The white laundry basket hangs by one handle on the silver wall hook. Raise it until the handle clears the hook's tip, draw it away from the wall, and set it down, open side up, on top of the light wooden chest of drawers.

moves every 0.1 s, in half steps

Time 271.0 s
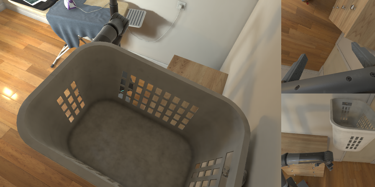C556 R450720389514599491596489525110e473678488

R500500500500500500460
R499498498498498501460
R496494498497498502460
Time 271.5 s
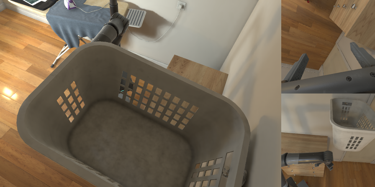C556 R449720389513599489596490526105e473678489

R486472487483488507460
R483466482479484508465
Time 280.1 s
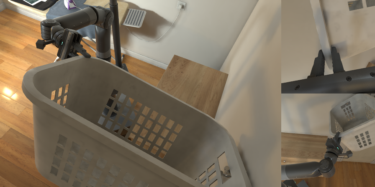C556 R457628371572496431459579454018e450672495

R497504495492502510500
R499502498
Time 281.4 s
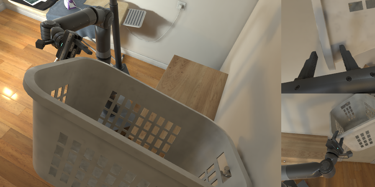C556 R456629370572496430455574450056e450672495

hold
R500500500
R502502503501504497500
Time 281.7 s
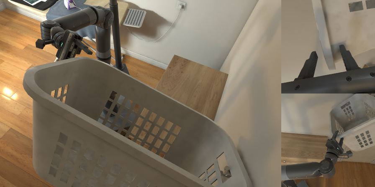C556 R456629370572497430455574450056e450673495

R504506507501510497500
R507508512502514496500
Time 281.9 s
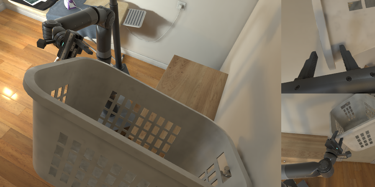C556 R457630371569496428455575452056e453673497

R509512516504520495500e564514530
R514516520506524494500e582522538
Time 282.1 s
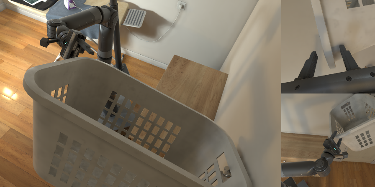C556 R457631372564496424453576456056e459674500

R520520523507530491500
R524522521508532486500
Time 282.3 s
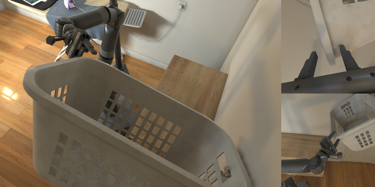C556 R459633374556496417451579463056e468677504

R532522519510532482500
R533522513513532479500
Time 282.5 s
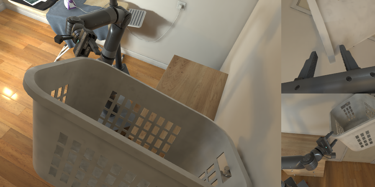C556 R462635376546495411452583471056e477681509

R536520509514530476500e586546524
R537520504513528474500
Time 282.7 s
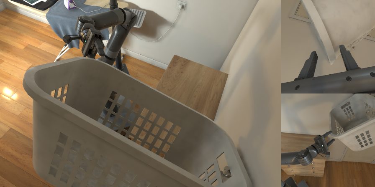C556 R465637377538496408456587478056e486686511

R540520497511528475500
R543518491510528473500
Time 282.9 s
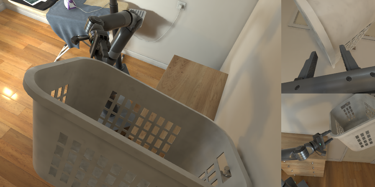C556 R469639378529497404462591486056e494690512

R549514481512528472500e575550477
R555514470514528476500e575552454
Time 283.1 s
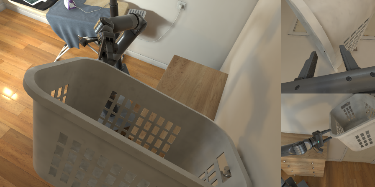C556 R475641376516499401472596494056e501695510

R558514461517528481500e572552433
R559514454521530485500e563550414
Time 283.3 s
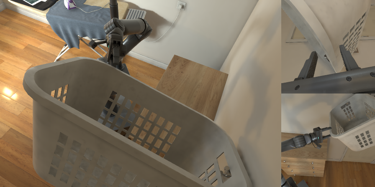C556 R481643372506504400479598502056e509701504

R557516451522530487500e551546401
R558518448523530489500e536540395
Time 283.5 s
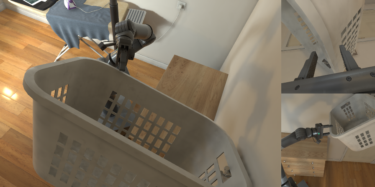C556 R487644367496512401484598512056e514706494

R552522446524530490500e519530394
R548524447524530493500e501518395
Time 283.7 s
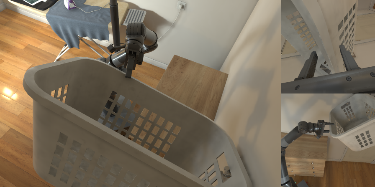C556 R493647361486521403489597523056e517709483

R540524449522526494500e487510403
R535524454520524495500
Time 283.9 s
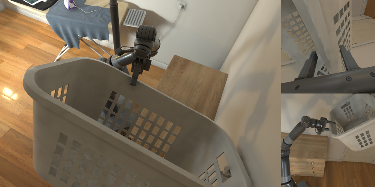C556 R496649357478527406493595529056e516711472

R529524458519520496500
R525524464517516497500
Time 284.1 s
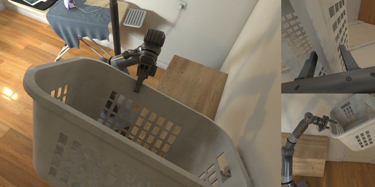C556 R501652351470536412498592538056e513710464

R517520469513514499500
R514516476511512498500
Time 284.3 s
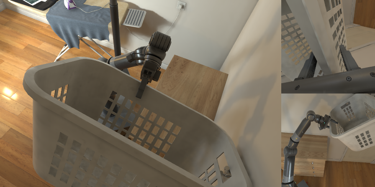C556 R502654348465540415501590543056e509710458

R509512481509508499500
R505508488506504499500
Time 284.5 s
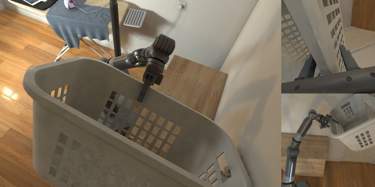C556 R504656345462543418503589546056e506709453

R503506494
hold
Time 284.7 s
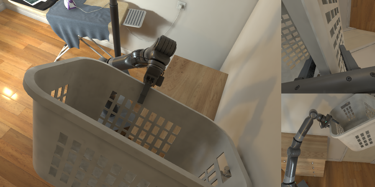C556 R504657345462544419503588547056e505708452

R502500499500500500500
hold
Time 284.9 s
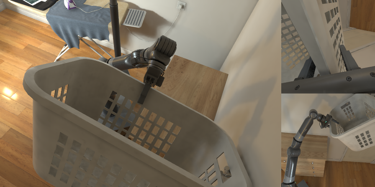C556 R504657345462544419503588547056e505708452

hold
R498500501500500500460
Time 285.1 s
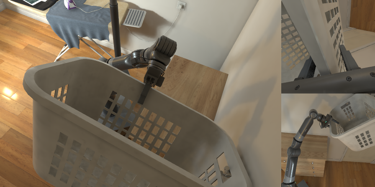C556 R504657344462544419503588547056e505708451

R500500500500500500460
R500500500500500500460
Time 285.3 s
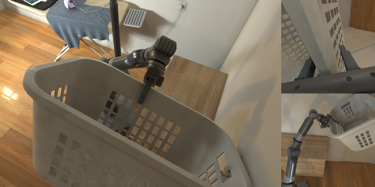C556 R504657345462544419503588547056e505708452

hold
R498498501500500500460
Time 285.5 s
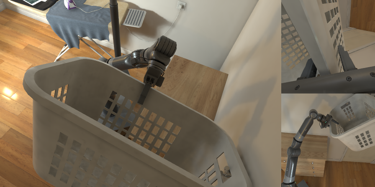C556 R504657344462545419503588547044e505708452

R500498500500500500460
R500500500500500500465
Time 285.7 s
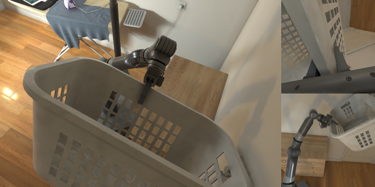C556 R504657345462545419503588547026e505708452

hold
hold
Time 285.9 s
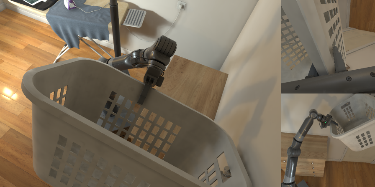C556 R504657345462545419504588547025e505708451

hold
R501496497498500501500
hold
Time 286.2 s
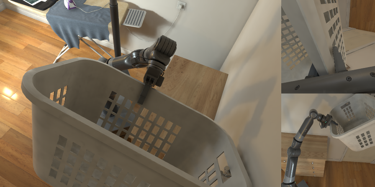C556 R504657345462546419504588548024e504708451

R500492496494500501500
R500488493490500503500
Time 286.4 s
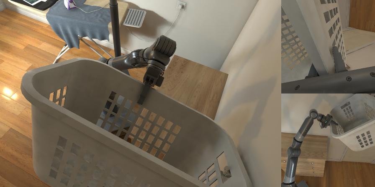C556 R504657345462546419504588548024e504708451

R498482489488500503500
R497478488484500505500
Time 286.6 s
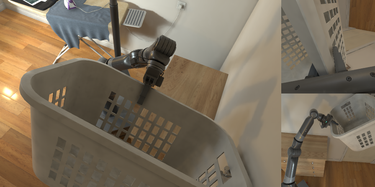C556 R504656344462546419504588548025e503707450

R497478488482500506500
R498480492482500506500
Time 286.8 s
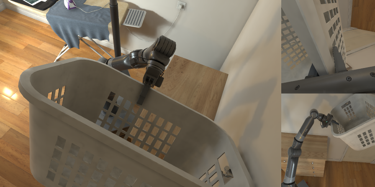C556 R503655343462543418502589546025e503707450

R500484496485500502500
hold
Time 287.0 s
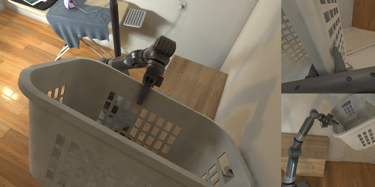C556 R503654343462542418503589545025e503707450

hold
R501488497484500505500
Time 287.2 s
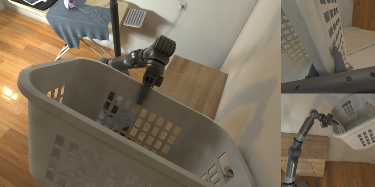C556 R503654343462542418503589545025e503707450

R501488497481500504500
R503488498481500504500
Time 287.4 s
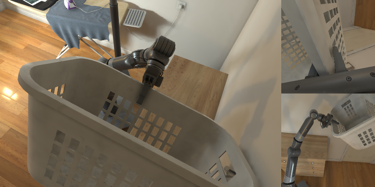C556 R503654343462539416502591541025e505708451

hold
hold
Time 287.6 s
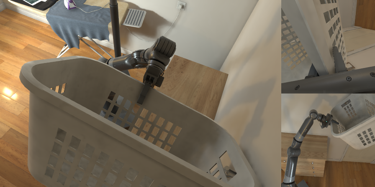C556 R503654343462539416502591542025e506709452

R499490498488500503500
R501492497485500502500
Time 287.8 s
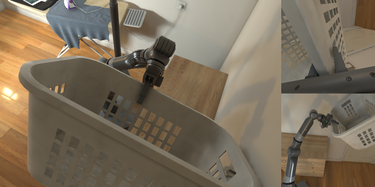C556 R503654343462538416502591541025e506709452

hold
hold
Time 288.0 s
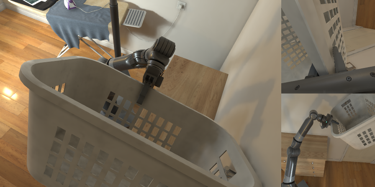C556 R503654343462538416502592540025e507710452

hold
hold
hold
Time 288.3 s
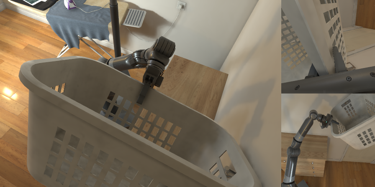C556 R503654343462538416502591540025e506710452

R502488496
R501486495
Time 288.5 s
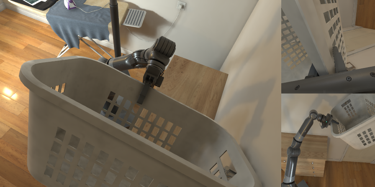C556 R503654343462538416502591540025e506709452

R501486495486500504500
hold
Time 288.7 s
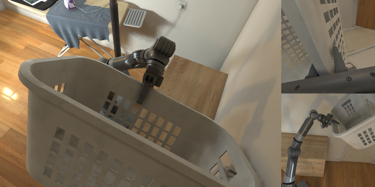C556 R503653342461537416501592540025e506709452

hold
hold
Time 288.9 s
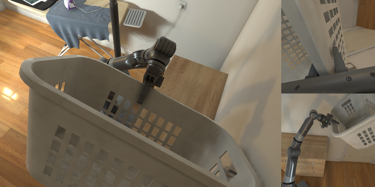C556 R503653342461537416501592540025e506709452

R494494501
R486496504
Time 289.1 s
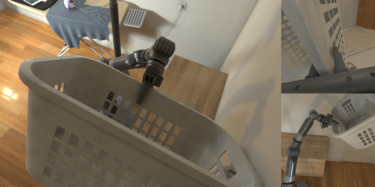C556 R503653342462537415501592540025e506710452

R473498513
R464498521489498502500
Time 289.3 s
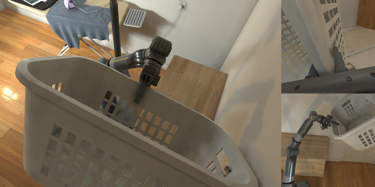C556 R499654344462537415501592539025e509710455

R453500539491494501500
R451500552492488498500e520494558
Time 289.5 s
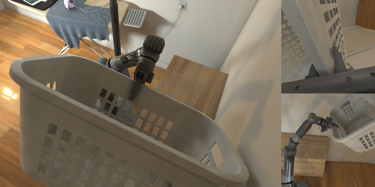C556 R494655349466538414500591540025e511711460

R455506566495480496500e514484575
R463514571496472493500e506476589
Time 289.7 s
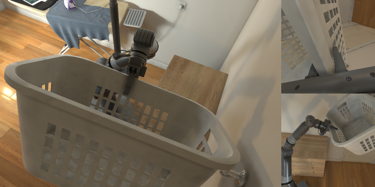C556 R490656355475542413498590544025e513708468

R473522569497468495500e497472594
R482528559499468494500e486470583
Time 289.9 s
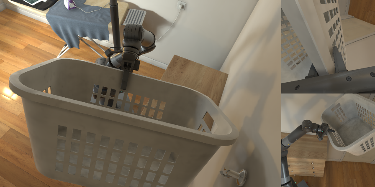C556 R487659362488546412494588547025e512705480

R487532549501468495500e477468567
R492532542501468495500
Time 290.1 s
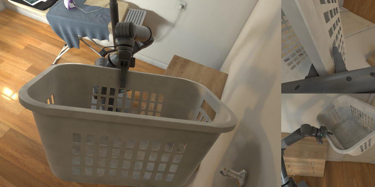C556 R486663367500551414489586551025e510701487

R493534536502468496500
R500534532504468495500
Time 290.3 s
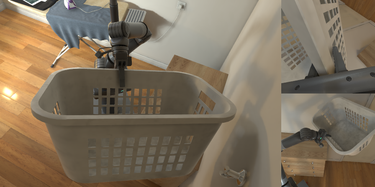C556 R485668371511556418483583554025e506698494

R503534529504466495500e456466528
R506534526504466495500e459470522
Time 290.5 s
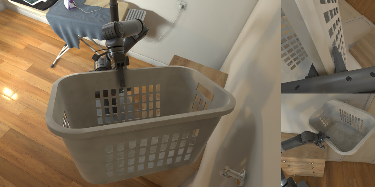C556 R486671374519560422478580556025e501694497

R510534524503468498500e459472517
R514534524503470498500e461474513
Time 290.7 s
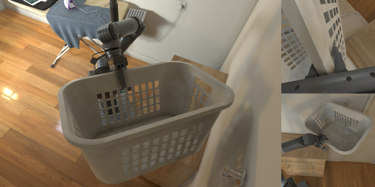C556 R486676377530566431467575557025e496690499

R523534524503468498500e463476508
R528532523505468497500e463476503
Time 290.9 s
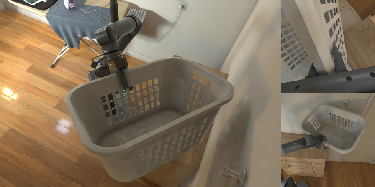C556 R489681379537570439458571557025e493688500

R533534525506468499500e466480501
R539534528506468499500e470484501
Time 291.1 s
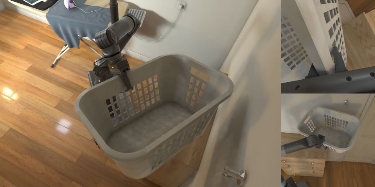C556 R492685382541576449450565556025e489686500

R550536533504468500500e479488503
R557538538504468500500e485492506
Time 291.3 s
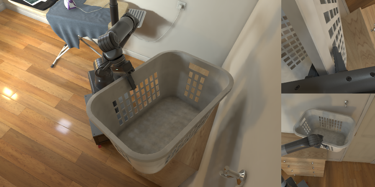C556 R497690386544579458440561553025e487685500

R569542550505470501500e495498512
R578546561507472500500e506504522
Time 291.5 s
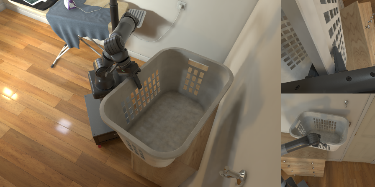C556 R505695391545584468432555548025e487685501

R581546571505476501500e516512535
R577542576502482499500e519518544
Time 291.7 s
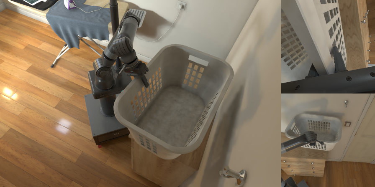C556 R511699397544586475427551545025e489686505

R575540581499488498500e525524555
R571542581500490496500e525528559
